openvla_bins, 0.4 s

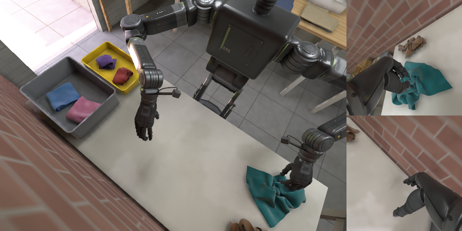R -87 52 719, 6 46 89, -31 85 -42, 88, tips 15 -6 124, 21 95 127, 4 99 125, -12 100 121, -28 98 106. L 483 274 733, -5 52 85, 26 -82 52, 15, tips 15 -32 124, 21 -62 126, 4 -62 125, -12 -62 121, -28 -64 109. Base. Camera 892, 7 -42 -90

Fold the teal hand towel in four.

128 128 128 128 128 128 235 128 128 128 128 128 128 128 128 128 128 128 128 128 128 128 141 128 133 127 156 168 61 128 130 128 128 125 128 128 125 128 128 125 128 128 125 128 128 128 128
